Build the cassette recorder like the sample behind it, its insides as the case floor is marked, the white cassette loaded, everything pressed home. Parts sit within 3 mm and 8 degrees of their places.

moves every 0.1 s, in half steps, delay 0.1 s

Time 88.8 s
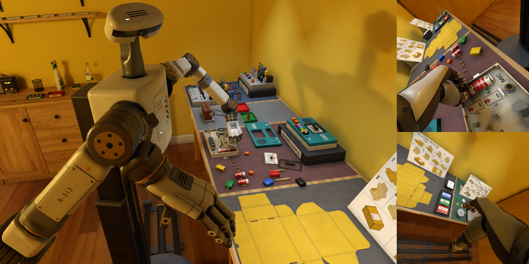C529 R492600343500600500599500484096t515488623i521606624m504606625r487607622l472604602e409608345 L534711589501600500486501599002t515462624i523443625m506446621r490459562l479460556e481603615

L501480498500506500500
L502476489500518500500t499502500i500499500m500498501r500500501
L501478481500532500500t499510502i501492502m500492502r500500502l500500501
L501488469500550500500t499518502i501486501m501487501l500500502
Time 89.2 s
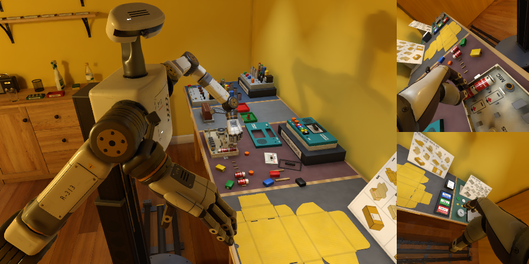C529 R492600344500600500599500484096t515488623i521606624m504606625r487607622l472604602e409608344 L535708588501600500491500600000t516458622i523445624m506444624r490459562l479460556e480601615

L505496460499564502500t500517502i500486501m500487501r500500502
L506502456499574502500i500491500r500500502
L507502454502578501500t500505500l500501501
L505502453502580501500m500499500
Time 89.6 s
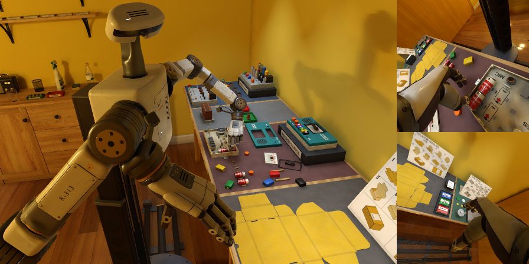C529 R492600344500600500599500484096t515488623i521606624m504606625r487607622l472604602e409608344 L535706581500600499532501595031t515476625i524430626m506429625r490460565l479460558e486606613

L505502453500580500500
L505502453500580500500l501500501e558522467
L505502453500578500500
L506502451500580500500
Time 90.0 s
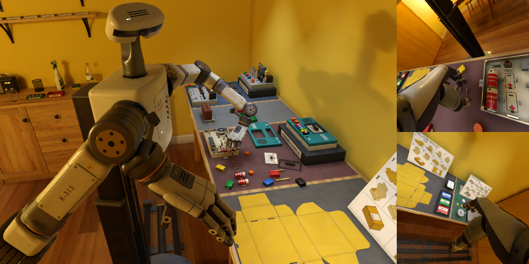C529 R492600344500600500599500484096t515488623i521606624m504606625r487607622l472604602e409608344 L536707572500600499577500564034t515478624i524429625m506429625r490460566l478461559e496612607

L503504452502580501500
L502502453502578501500
L503502452500578500500
L505502453500578500500
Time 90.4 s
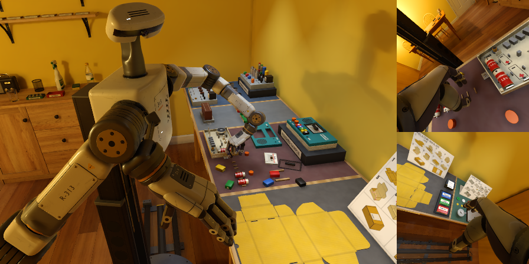C529 R492600344500600500599500484096t515488623i521606624m504606625r487607622l472604602e409608344 L537707562500600500599500513034t515478624i524429625m506429625r490459566l479461560e507616600

L503502452500580500500
L504502455500578500500
L503502452501580498500
L503502452501580498500e538506458
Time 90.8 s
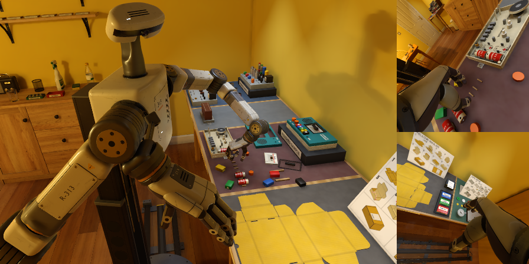C529 R492600344500600500599500484096t515488623i521606624m504606625r487607622l472604602e409608344 L537707554500600499594500465034t515478624i524429625m506429625r490459566l479461560e515618592

L503502452500578500500e538500458
L504502455500578500500e532504459
L504502455502578501500e528504461
L503504459500568500500e522506467
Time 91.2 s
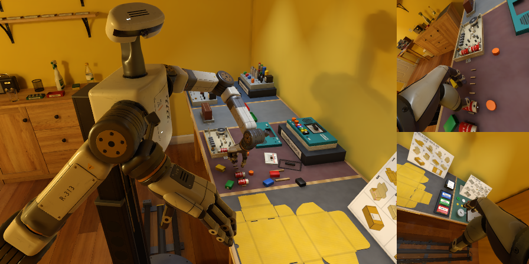C529 R492600344500600500599500484096t515488623i521606624m504606625r487607622l472604602e409608344 L539708543500600499555499417034t515478624i524429625m506429625r490459566l479461560e522619584

L503508466500554500500e519502472
L501510477500538500500
L502512487501522498500
L499514494500510500500
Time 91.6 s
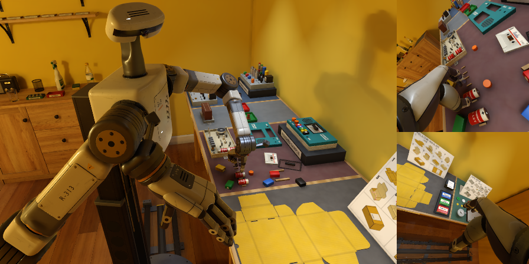C529 R492600344500600500599500484096t515488623i521606624m504606625r487607622l472604602e409607345 L539709536500600500518500402034t515478624i524429625m506429625r490459566l479461560e525620578

L498514499500504500500
L500510500
L502506501
hold
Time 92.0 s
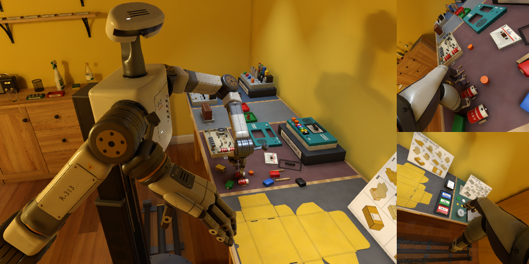C529 R492600344500600500599500484096t515488623i521606624m504606625r487607622l472604602e409608345 L539711536500600500513500401034t515478624i524429625m506429625r490459566l479461560e526621576

hold
L500500500
L500502500
L500506500
L500512500
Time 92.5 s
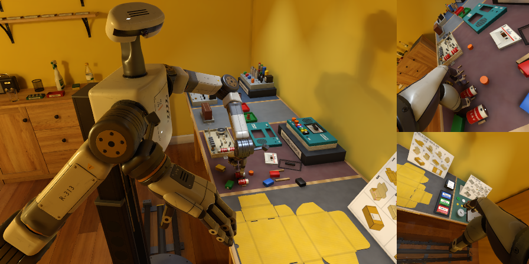C529 R492600344500600500599500484096t515488623i521606624m504606625r487607622l472604602e409608345 L539712536500600500513500401034t515478624i524429625m506429625r490459566l479461560e526621576

L498518499
L498520499
L498518499
L501514498
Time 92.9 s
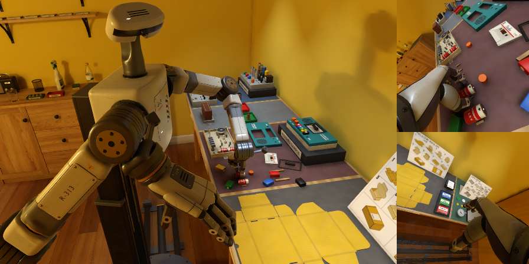C529 R492600344500600500599500484096t515488623i521606624m504606625r487607622l472604602e409608345 L539715535500600500513500401034t515478624i524429625m506429625r490459566l479461560e526623575

L501510498t500495500i500505500m500505500
hold
L499500502500498500500t500495500i500505500m500505500
Lt500496500i500505500m500505500
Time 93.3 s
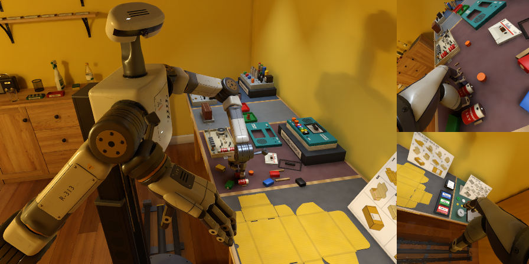C529 R492600344500600500599500484096t515488623i521606624m504606625r487607622l472604602e409608345 L539717535500600500513500401025t515473624i524433625m506433625r490459566l479461560e526624574

L500500500t500496500i500505500m500505500
Lt500499500i500501500m500501500
Lt500494498i499502499m500501499r500500499l500500499
Lt501490497i499504498m500503498r500500497l500500497
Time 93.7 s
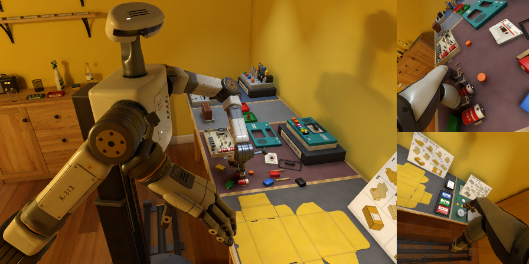C529 R492600344500600500599500484096t515488623i521606624m504606625r487607622l472604602e409608345 L539717535500600500514500401023t515473625i524435626m506435626r490459566l479461560e526624574

Lt501488497i499506498m500505498
L500498500r500500497l501500497
L500494500m500505498r500500497
L500488500l501499498
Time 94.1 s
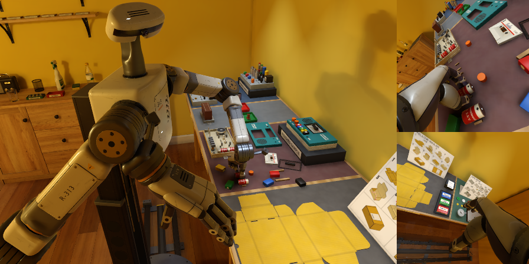C529 R492600344500600500599500484096t515488623i521606624m504606625r487607622l472604602e409608345 L539717535500600500514500401021t515471624i523435625m506435625r490460562l479461556e526624574

L501484503r500500497l500500498
L498480506
L497476512r500499497l500500498
L489476531
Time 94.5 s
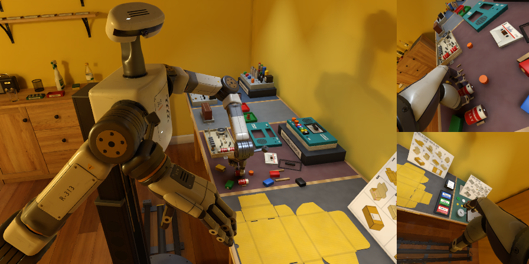C529 R492600344500600500599500484096t515488623i521606624m504606625r487607622l472604602e409608345 L539714536500600500514500401021t515471624i524435625m506435625r490460560l479460554e526623576

L483480554
L474484582r500499498l500499499
L469484600
L465486614
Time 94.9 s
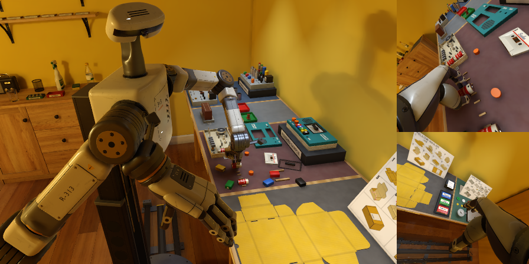C529 R492600344500600500599500484096t515488623i521606624m504606625r487607622l472604602e409608345 L535710548500600500514500401021t515471624i524435625m506435625r490458557l478459552e521618585

L464486618r499499499l500499499
L463486620
L463486617
L464488615
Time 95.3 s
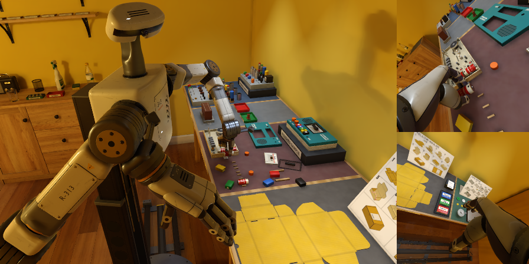C529 R492600344500600500599500484096t515488623i521606624m504606625r487607622l472604602e409608345 L529707569500600500514500401021t515471624i524435625m506435625r490458556l478458551e505610602

L466490609
L471494591
L477498571
L487504544
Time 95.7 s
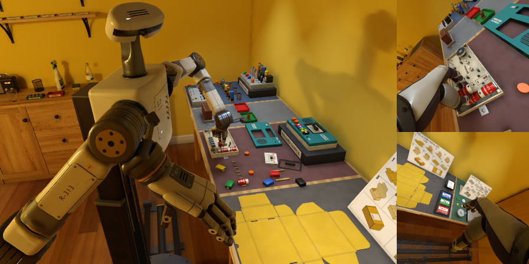C529 R492600344500600500599500484096t515488623i521606624m504606625r487607622l472604602e409608345 L522705592500600500514500401021t515471624i524435625m506435625r489458556l478458551e488602612

L493510524
L500512507
L501510503
L501506498
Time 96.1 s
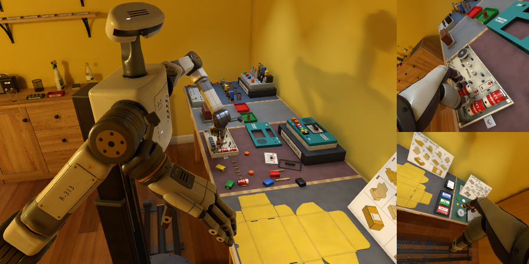C529 R492600344500600500599500484096t515488623i521606624m504606625r487607622l472604602e409608345 L520707597500600500514500401021t515471624i524435625m506435625r489458556l478458551e484601614

L500504500
L500502500
hold
hold
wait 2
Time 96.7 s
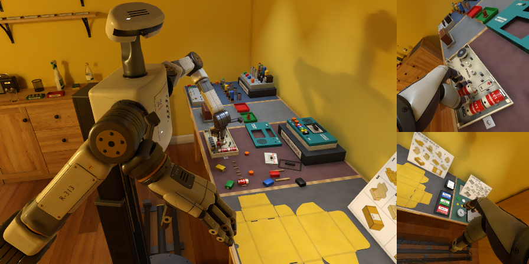C529 R492600344500600500599500484096t515488623i521606624m504606625r487607622l472604602e409608345 L520708597500600500514500401021t515471624i524435625m506435625r489458556l478458551e485601614

L500502500
L500504500499502502500
L500508500
L500510500
L500512500
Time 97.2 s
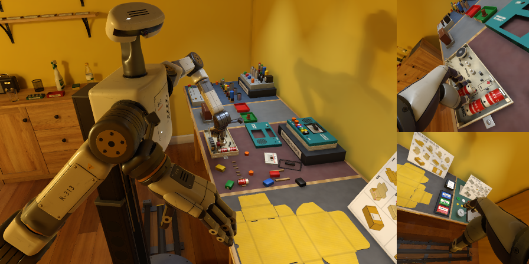C529 R492600344500600500599500484096t515488623i521606624m504606625r487607622l472604602e409608345 L520709597499600499513500401021t515471624i524435625m506435625r489458556l478458551e485602613

L500512500
L498512499
L498512499
L498510499
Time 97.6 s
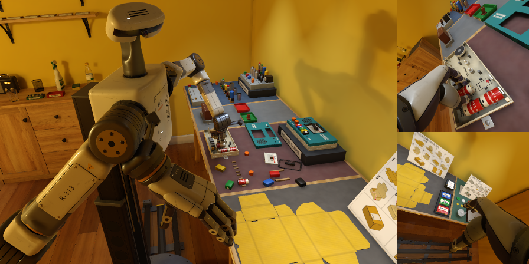C529 R492600344500600500599500484096t515488623i521606624m504606625r487607622l472604602e409608345 L520712597499600500513500401021t515471624i524435625m506435625r489458556l478458551e487603613

L498508499
L500506500
hold
hold
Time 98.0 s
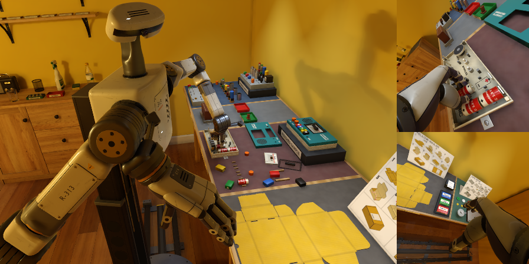C529 R492600344500600500599500484096t515488623i521606624m504606625r487607622l472604602e409608345 L520713597499600500513500401021t515471624i524435625m506435625r489458556l478458551e488604612

hold
Lt500494498i500503499m500503499
L498500499t500499500i500501500m500501500
Lt500502500i500498500m500498500
Lt500503500i500497500m500497500
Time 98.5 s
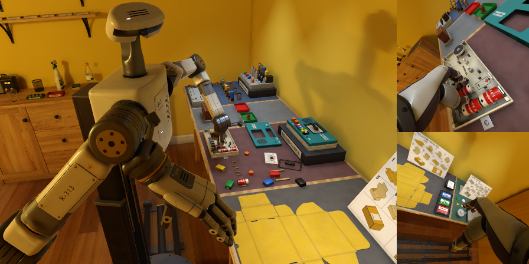C529 R492600344500600500599500484096t515488623i521606624m504606625r487607622l472604602e409608345 L520713597499600500513500401022t516472624i524435625m506435625r489458556l478458551e488604612

L500500500
hold
hold
hold
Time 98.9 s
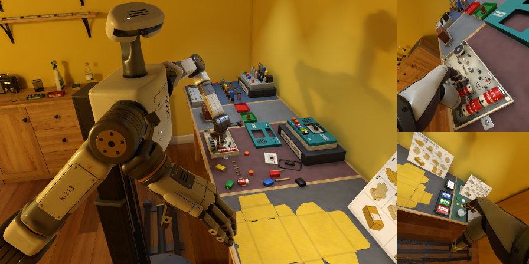C529 R492600344500600500599500484096t515488623i521606624m504606625r487607622l472604602e409608345 L520713597499600500513500401025t516473624i524432625m506432625r489458556l478458551e488604612

Lt500503501
L500496500
L500490500t499504501
L501480498
L501474498t500501500r500501502l500501501
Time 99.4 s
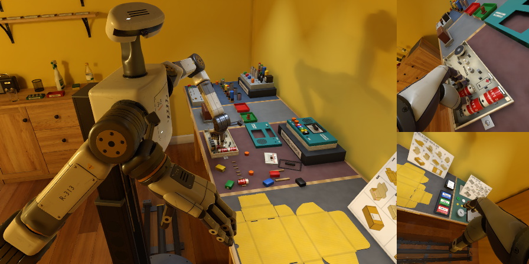C529 R492600344500600500599500484096t515488623i521606624m504606625r487607622l472604602e409608345 L520712597499600499513500401028t515475625i524432625m506432625r489458556l478458551e487603613

L501468496500496500500r500501504l501502503
L503470488500486500500t500502499i500497500m500497500l501502506
L507476476500470500500t500502500r500501506
L511486462500454500500i500497500m500497500l500500502e542506484
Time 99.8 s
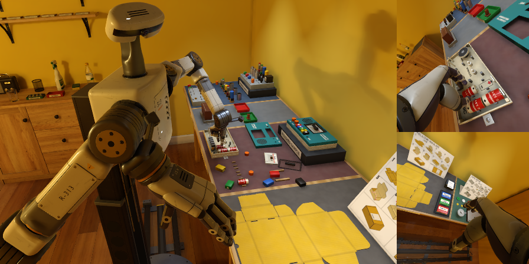C529 R492600344500600500599500484096t515488623i521606624m504606625r487607622l472604602e409608345 L520706595499600499519500402031t515477624i524431625m506431625r490459560l478460555e485601614

L516494451500440500500r500501505l500500502
L520498441500428500500r500500502
L519502436499422502500r500500502l501501502
L518504433499420502500l501500501
